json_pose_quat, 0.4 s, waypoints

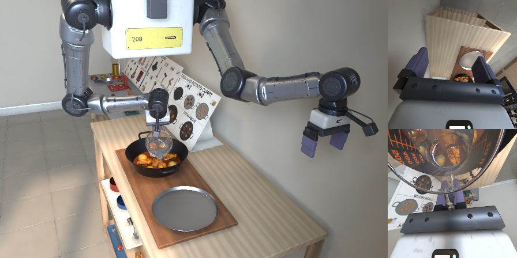R 20 27 180, -44 10 -89, -22 -98 0, 10. L 665 258 387, 0 1 -100, 0 -100 -1, 94. Base. Camera 1157 -384 786, -79 41 -45, 44 90 5
{"right": {"position": [0.020, 0.027, 0.180], "rotation": [0.025, -0.967, 0.105, 0.231], "gripper": 0.010}, "left": {"position": [0.665, 0.258, 0.387], "rotation": [0.003, -1.000, 0.000, 0.000], "gripper": 0.094}, "base": [0.000, 0.000, 0.000]}

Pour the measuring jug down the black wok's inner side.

{"right": {"position": [0.023, 0.026, 0.182], "rotation": [0.025, -0.962, 0.106, 0.251], "gripper": 0.000}, "left": {"position": [0.666, 0.258, 0.386], "rotation": [0.000, -1.000, 0.000, 0.000]}, "base": [0.000, -0.001, 0.000]}
